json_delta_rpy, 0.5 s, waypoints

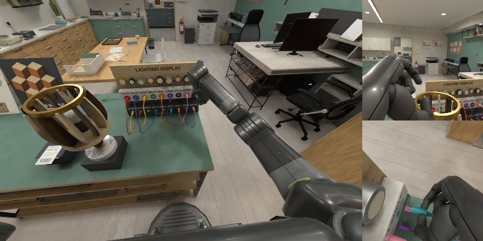R 640 -151 163, 42 36 -83, -6 -90 -42, 1, tips 17 34 106, 19 56 108, 6 46 62, -11 43 55, -22 42 50. L 288 416 473, 50 -71 -49, -78 -13 -61, 15, tips 17 -26 106, 17 -68 108, 6 -43 74, -10 -41 65, -21 -39 59. Base. Head -6 47. Camera 72 -5 605, 68 -7 -73, -10 -100 0

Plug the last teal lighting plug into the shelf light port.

{"right": {"position": {"x": 9.7, "y": 2.6, "z": 3.1}, "rotation": {"roll": -0.2, "pitch": -1.2, "yaw": 2.0}, "grip": 0.00, "thumb": {"thumb_x": 2.3, "thumb_y": 13.1, "thumb_z": -6.9}, "index": {"index_x": 2.2, "index_y": -11.9, "index_z": -7.7}, "middle": {"middle_x": 0.0, "middle_y": 0.0, "middle_z": 0.1}, "ring": {"ring_x": -0.2, "ring_y": 0.1, "ring_z": -0.3}, "little": {"little_x": 0.6, "little_y": -0.1, "little_z": 0.1}}, "left": {"position": {"x": -0.2, "y": -0.3, "z": 0.1}, "thumb": {"thumb_x": 0.4, "thumb_y": 0.1, "thumb_z": 0.4}, "index": {"index_x": -0.1, "index_y": -0.7, "index_z": 0.2}, "middle": {"middle_x": 0.0, "middle_y": -0.2, "middle_z": -0.2}, "ring": {"ring_x": 0.0, "ring_y": 0.0, "ring_z": 0.1}, "little": {"little_x": 0.4, "little_y": 0.0, "little_z": -0.8}}, "base": {"forward": -0.1, "left": -0.1, "turn_left": 0.0}}
